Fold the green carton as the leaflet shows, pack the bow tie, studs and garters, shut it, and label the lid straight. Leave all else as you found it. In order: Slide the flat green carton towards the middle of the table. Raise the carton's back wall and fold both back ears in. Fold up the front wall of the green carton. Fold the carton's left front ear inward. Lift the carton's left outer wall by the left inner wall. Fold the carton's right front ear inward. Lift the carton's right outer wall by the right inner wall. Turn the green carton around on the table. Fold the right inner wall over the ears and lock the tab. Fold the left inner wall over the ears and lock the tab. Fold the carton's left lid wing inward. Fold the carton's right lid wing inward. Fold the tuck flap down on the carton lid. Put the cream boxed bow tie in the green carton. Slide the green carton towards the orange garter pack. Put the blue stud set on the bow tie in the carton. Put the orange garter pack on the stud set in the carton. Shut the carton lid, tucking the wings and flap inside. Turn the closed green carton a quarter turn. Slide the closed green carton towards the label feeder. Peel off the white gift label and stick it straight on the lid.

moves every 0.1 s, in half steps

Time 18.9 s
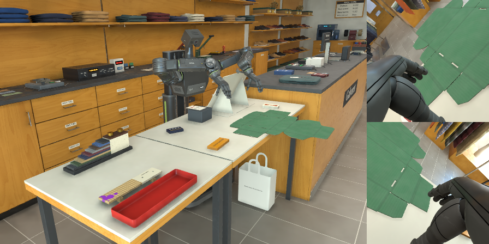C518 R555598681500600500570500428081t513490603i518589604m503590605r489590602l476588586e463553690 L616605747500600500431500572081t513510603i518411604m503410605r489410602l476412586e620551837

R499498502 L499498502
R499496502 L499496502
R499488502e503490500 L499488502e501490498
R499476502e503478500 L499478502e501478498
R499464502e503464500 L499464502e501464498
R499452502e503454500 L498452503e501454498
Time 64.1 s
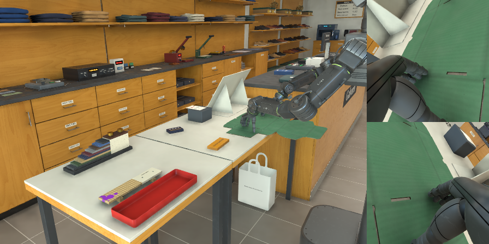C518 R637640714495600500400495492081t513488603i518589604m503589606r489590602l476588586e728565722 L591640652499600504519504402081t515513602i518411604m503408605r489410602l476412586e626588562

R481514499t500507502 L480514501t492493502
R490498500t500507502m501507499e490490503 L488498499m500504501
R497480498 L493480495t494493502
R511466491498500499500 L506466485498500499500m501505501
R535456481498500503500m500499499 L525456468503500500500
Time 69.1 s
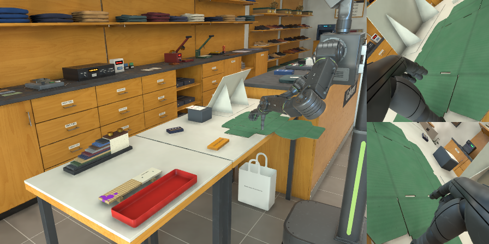C518 R654628711479598498403479490060t513489603i513588604m505536563r491534557l482533551e748554736 L598628634496598520520521404081t513511603i518411604m504411605r489410602l476412586e621575532

Rl500500499 Li497500500m500538488r500532497l501517506
Rr500500499 Li496500500m501548469r501553476l505544499
Li496500500m502535462r502548460l506553476
Lm501517472r502525458l504537460
Lr501505474
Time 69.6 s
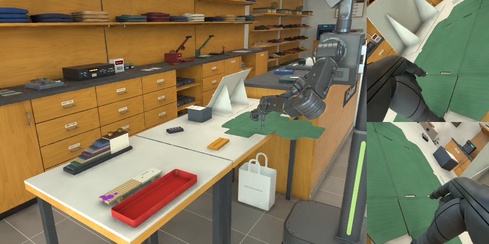C518 R654628711479598498403479490060t513489603i513588604m505536563r492534556l482533550e748554736 L598628634496598520520521404061t513511603i513412604m505462568r491467562l482468560e621575532

Lm500502494r500500492l500500485
Lm500500495r500500496l501499495
R501506498t500505501i500494501 L501506498t500495501i500506501r500500498
R503518500t500509500i500489495 L501518498t500491500i500511495
R503530500t500512496i500488492 L502530501t500488496i500512492l500500499
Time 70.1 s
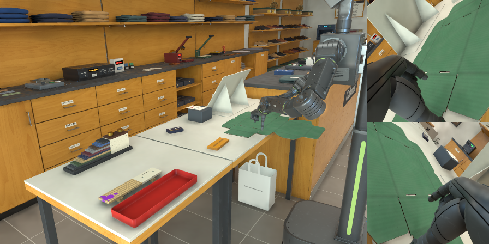C518 R655629711479598498403479490049t513496604i513578605m505536563r492534556l482533550e748555736 L598629634496598520520521404049t513504604i513422605m505463562r492466556l482467551e621576532

R503538500t500513489i500491489 L502536501t500487489i500509489
R503540500t500512487i500492489 L500540500t500488487i500508489
R503540500500502500500i500497494 L500540500500502500500i500503494
R503534500t500504495i500497496 L501534498i500503496
Rt499502500i500498499m500500499 Lt499498500i500502499
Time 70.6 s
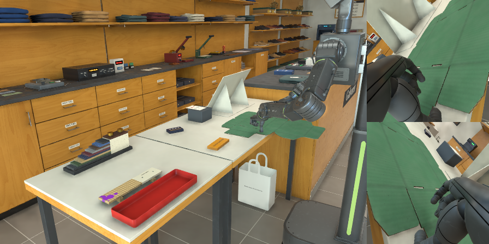C518 R655637711479598498403479491030t513510591i513569592m505536563r492534556l482533550e747560734 L598637634496598520519521404031t513490591i513431592m505463562r492466555l482467550e622579534

Rt500509499i501490497m500500498r500500498l500500498 Lt500491499i501510497m500500498r500500498l500500498
Rt500501500i500499500m499500500r500500499l501500500 Lt500499500i500501500m500501500r500500501l501500500
Rr500500501l500500501 Lr500500501l501500500
Rm500500501r500500501l500500501 Lm500500501r500500501l500500501
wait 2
R500500500
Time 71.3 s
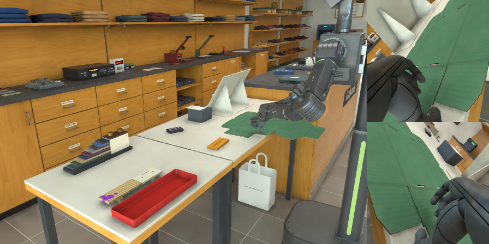C518 R655638711479598498403479491028t513511591i513567592m505536562r492534556l482533550e747561733 L598638634496598520519521404028t513489591i513433592m505463562r492466556l482467550e622579534

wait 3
L500500500
R503504500 L500504500
R503508500 L500508500
R501512498 L501512498
R500512500 L501512498
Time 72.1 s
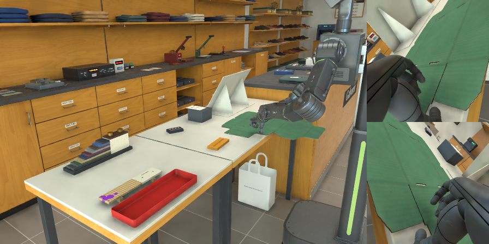C518 R655639711479598498403479491028t513511591i513567592m505536562r492534556l482533550e747562733 L598639634496598520519521404028t513489591i513433592m505463562r492466556l482467550e622579535

R500512500 L501512498
R500512500 L500512500
R501510498 L501512498
R501508498 L501510498
R501508498 L501508498
